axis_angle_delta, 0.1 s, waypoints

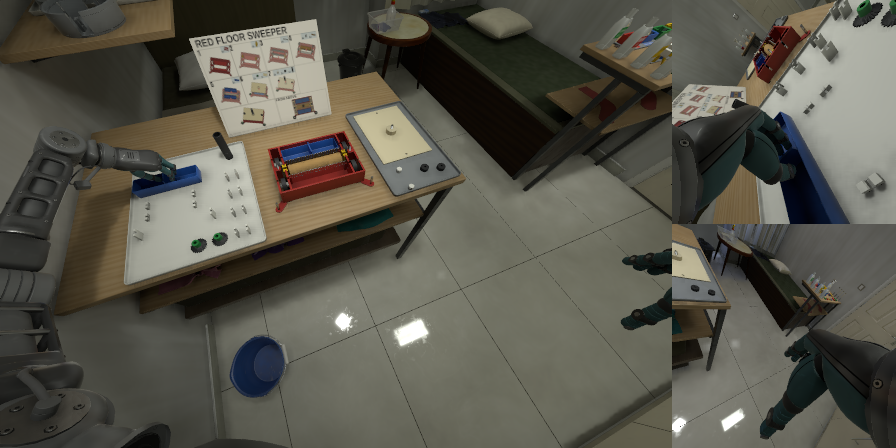R 449 -410 1077, -1 0 -100, 96 -29 -1, 96, tips 15 -12 123, 21 106 124, 4 106 125, -13 107 122. L 499 698 883, 23 19 -95, -62 78 1, 22, tips 15 -28 124, 24 -65 126, 7 -65 126, -10 -40 66. Base. Head 19 61. Camera 222 21 1445, 45 15 -88, 32 -95 0

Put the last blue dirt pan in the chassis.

right position: 0.1 0.1 0.0
left position: 0.0 0.0 0.0; rotation: 0.41 -0.91 0.07 0.5; gripper: 1.9; thumb: 0.0 -0.3 0.0; index: 0.0 0.3 0.0; middle: 0.0 0.3 0.0; ring: 0.0 0.0 0.0
base: 0.0 0.0 0.0
